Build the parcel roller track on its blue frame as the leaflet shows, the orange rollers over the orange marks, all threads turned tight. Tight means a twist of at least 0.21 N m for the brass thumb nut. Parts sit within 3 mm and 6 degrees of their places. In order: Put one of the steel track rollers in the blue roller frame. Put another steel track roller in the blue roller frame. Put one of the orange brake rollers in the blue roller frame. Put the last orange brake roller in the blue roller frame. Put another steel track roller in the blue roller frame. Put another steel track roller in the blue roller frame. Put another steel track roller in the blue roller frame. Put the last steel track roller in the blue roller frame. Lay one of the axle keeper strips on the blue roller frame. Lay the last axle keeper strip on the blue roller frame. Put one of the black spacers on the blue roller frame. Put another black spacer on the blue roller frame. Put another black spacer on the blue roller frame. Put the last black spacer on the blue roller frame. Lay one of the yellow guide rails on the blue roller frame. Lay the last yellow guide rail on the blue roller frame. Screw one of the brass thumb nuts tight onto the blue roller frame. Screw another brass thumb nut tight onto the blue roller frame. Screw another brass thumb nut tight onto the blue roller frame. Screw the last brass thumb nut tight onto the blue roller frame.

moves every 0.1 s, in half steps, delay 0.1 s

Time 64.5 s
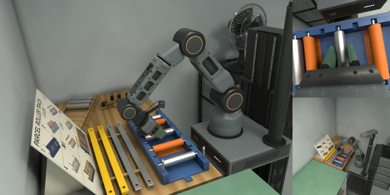C525 R502642471563574523535499406034e532551480

R488442508507506507500
R470430523516520517500
R451434541526536528500
R435454556534548539500
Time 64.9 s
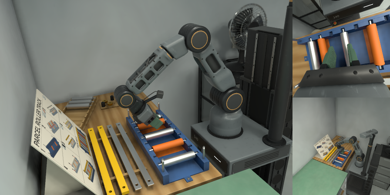C525 R498629475558578523524510404034e538548483

R426472562537556545500
R423482564535562546500
R422490566531564545500
R422494566527564546500
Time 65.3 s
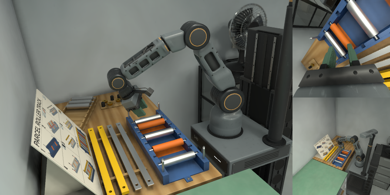C525 R482623488541589523474535410034e539546488

R420496564524566546500
R422498563520568547500
R420500564517568547500
R422500566513570546500
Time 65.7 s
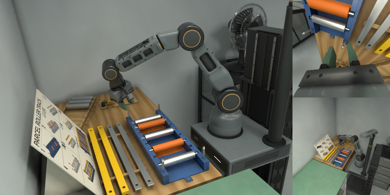C525 R465621502520595522424529442034e535548492

R420502564509570547500
R420502564504570548500
R420502564500572547500
R420504564494572547500
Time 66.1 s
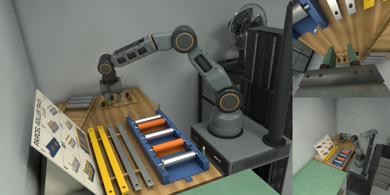C525 R448621517498598522400500492034e530551497

R420506564492570546500
R422506563489570546500
R419508563483570546500
R420510564479568545500
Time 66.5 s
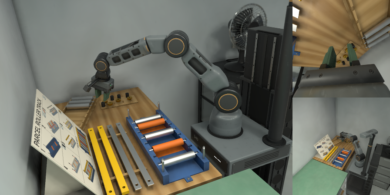C525 R431622530477595521416470545034e524557503

R420512564476568545500
R422516563472566546500
R422522563468564544500
R422530563465562544500
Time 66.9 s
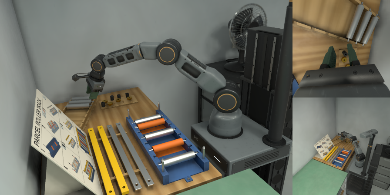C525 R414624545457588519461463584034e516567511

R433542552468552539500
R454550535477536528500
R473542520485520517500
R487524507
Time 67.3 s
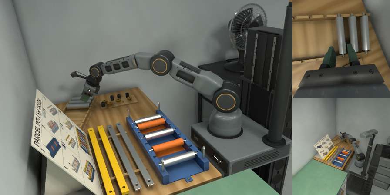C525 R401632555443580518500478598034e509580517

hold
hold
hold
R500500500
R499504501
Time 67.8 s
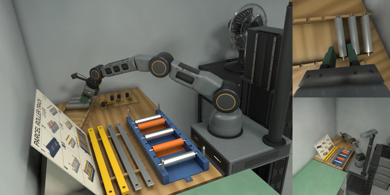C525 R400634555441579518502479598034e508583518

R490522504
R480542508
R476546509
R476538509
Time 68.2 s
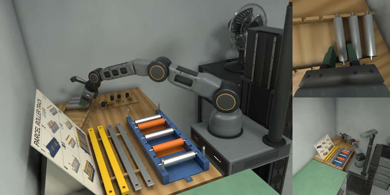C525 R397640556442579518502479598034e506588519

R486520505
R496508501
hold
hold
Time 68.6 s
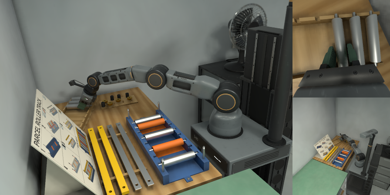C525 R395644557442579518502479598034e503597520

R500500500500502500466
hold
hold
hold
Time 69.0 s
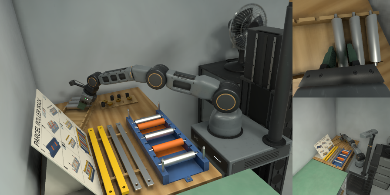C525 R395644557442579518502479598030e503597520

hold
hold
R500496500
R500474500
R502448496501496499500
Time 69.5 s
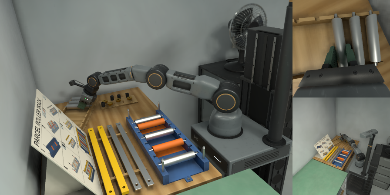C525 R395644557442579518502479598027e503597520

R519428479509486492500
R538420459519474482500
R558426434529458473500
R574446419532446464500
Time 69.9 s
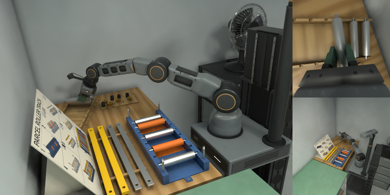C525 R399630553445582518491472596027e507585517

R583462410534438460500
R586472408532434458500
R588480406528432457500
R589484405524430455500
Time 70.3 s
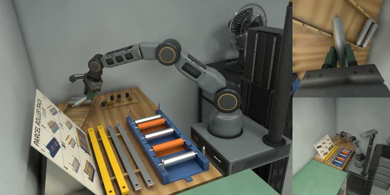C525 R416621534461590519443460572027e517564507

R589488405521428455500
R588492403518428455500
R588496403514426457500
R590498404510424455500
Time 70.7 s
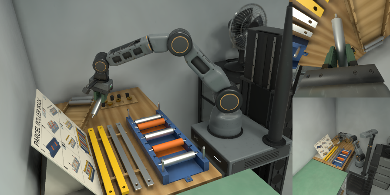C525 R436618513481596520406476524027e527554497

R590498404506426453500
R589500402501426455500
R588502403497426456500
R590502404493424455500
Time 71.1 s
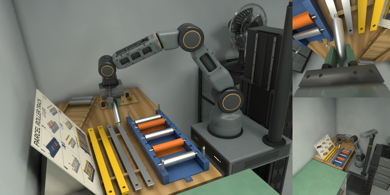C525 R455618493501598520405508468027e536548490

R589504402490426454500
R588506403484428454500
R588508403481428454500
R588510403477428455500
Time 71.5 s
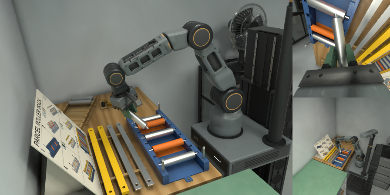C525 R474619472522595520443530423027e541546484

R588514403473430454500
R588520406470432454500
R585532409469438458500
R577540416469444461500
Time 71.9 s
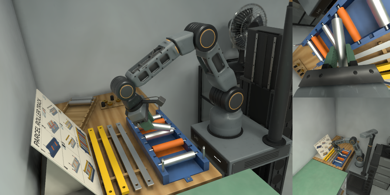C525 R494622452542589521501523403027e542546477

R556550436474458470500
R534552460482476481500
R516534482492490491500
R506512495
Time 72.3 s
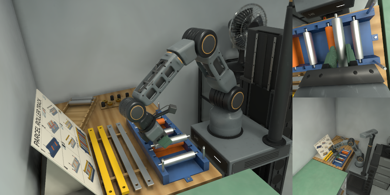C525 R506632438554582520534501406027e540550470

hold
hold
R501518501
R501536501499500499500
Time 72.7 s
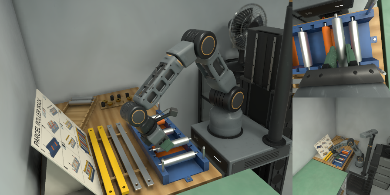C525 R507633437554582520535500406027e539550469

R501536501
R500528500
R500520500
R500514500
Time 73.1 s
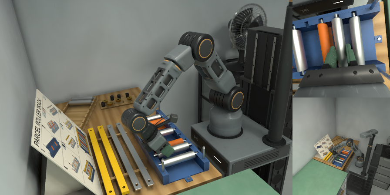C525 R507640437555581520535499406027e537553467

hold
R500502500
R500502500
hold
R500502500500500500510
R500502500500500500507
hold
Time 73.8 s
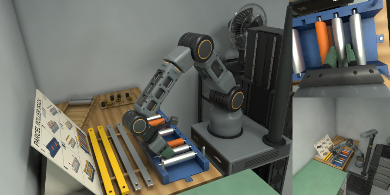C525 R507642437554582520535499406027e536553467

hold
hold
hold
R500496500
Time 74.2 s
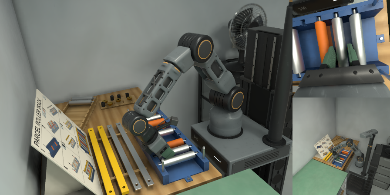C525 R507642437554582520535499406034e536553467

R500476500
R496452504501502501500
R479436525510514510500
R460432548521530522500
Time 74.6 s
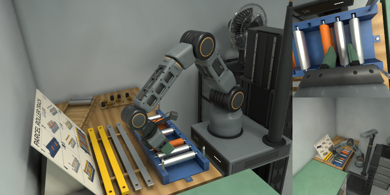C525 R506635438553582520533501406034e538551468

R440446573527546532500
R425464590530556540500
R419478598530562543500
R418486600527564546500
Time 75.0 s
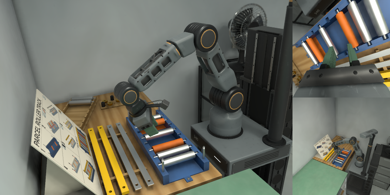C525 R493625455538590520494524403034e542546477

R416492601524566546500
R415494602520568547500
R416496601516570549500
R415496599513570548500
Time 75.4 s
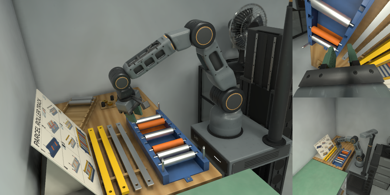C525 R474623477517596521439526425034e543545485

R414498601509570547500
R414502601503570547500
R414502601497570549500
R416502601494570549500
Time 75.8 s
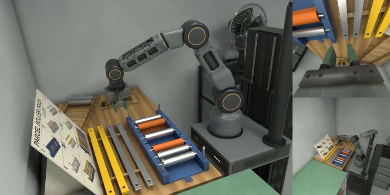C525 R456622499494597521405501469034e539546491

R416502601489570549500
R415504599485570548500
R414504601480570549500
R414506601477566549500
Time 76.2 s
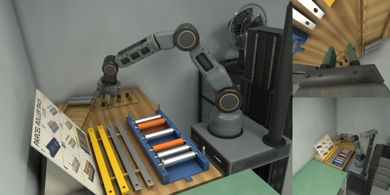C525 R438622520471593521408467523034e533550498

R416508601473564547500
R415510599469564549500
R415514599466562549500
R415518599462558547500
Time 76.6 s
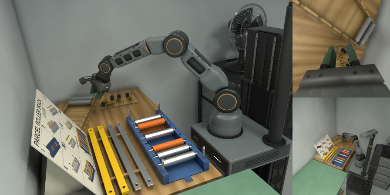C525 R420623542450584521447451569034e524558508

R418526597459556547500
R425534590459550544500
R446544568468536533500
R465548544480522522500
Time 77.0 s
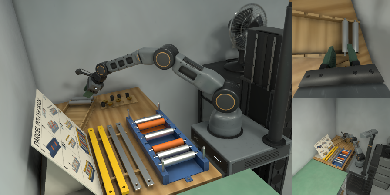C525 R403629562433572521493466594034e514574519

R480532519490512512500
R493514504
hold
hold
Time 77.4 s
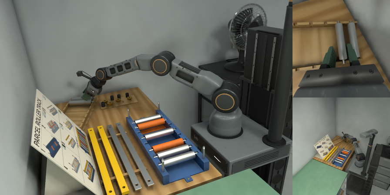C525 R400634566430568521502473596034e510582523

hold
hold
R489520505
R474540511
R466546513
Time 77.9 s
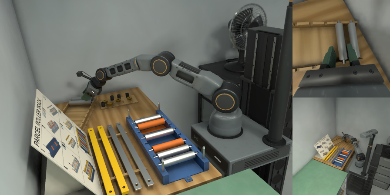C525 R399635567430568521502472596034e509584523

R469532510
R482518504
hold
R500498500
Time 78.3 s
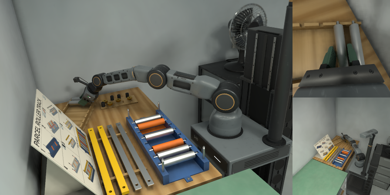C525 R393643569430568521502473596034e505600525

hold
R500500500500500500466
hold
hold
hold
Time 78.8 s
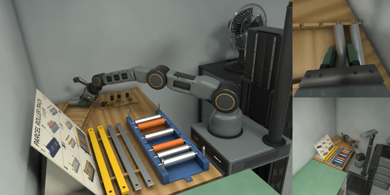C525 R393643569430568521502473596034e505600525

hold
hold
hold
hold
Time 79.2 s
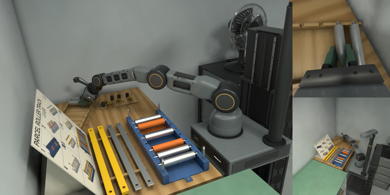C525 R393643569430568521502473596027e505600525

R500496500
R500476500
R501448499503498500500
R510420493507494496500
R520406481513486488500
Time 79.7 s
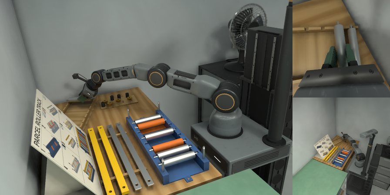C525 R393636568430568521501471596027e505597524

R539402463525474474500
R558412448535462461500
R568428438539452454500
R574448436540446452500
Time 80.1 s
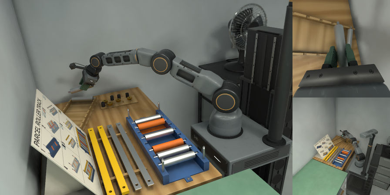C525 R403616560441578522472455585027e510580519

R576464431537440449500
R578474431533438447500
R577482433528438448500
R578486431524436450500
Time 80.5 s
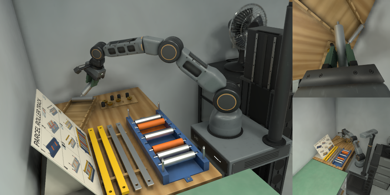C525 R420608545462590524424456548027e518564511

R577490430520434448500
R576494431516432447500
R576496431510432447500
R578498431506432448500
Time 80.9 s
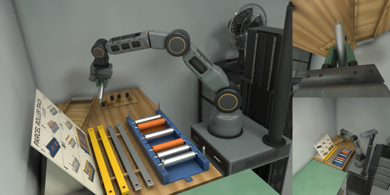C525 R436606530486596524401486498027e525556504

R578500431503432448500
R578504431497432448500
R577506430493432446500
R576506431489432447500
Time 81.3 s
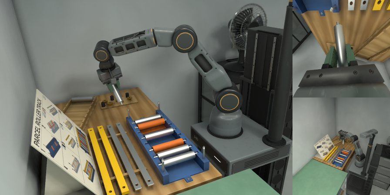C525 R453606516511596525416522450027e531551498

R576508431483434447500
R578512431479434446500
R578516431475436447500
R577522430472438447500
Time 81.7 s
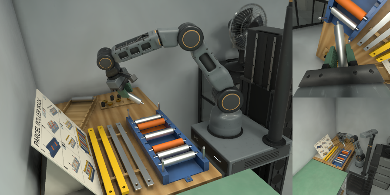C525 R470609501535590525464538415027e535548493

R576532431468440448500
R576542431462444448500
R570560437462450451500
R560578447466458458500
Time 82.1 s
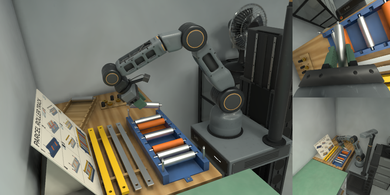C525 R486616487556579524516518403027e536548488

R539580463477474472500
R520568481488488487500
R506540495
R501514499
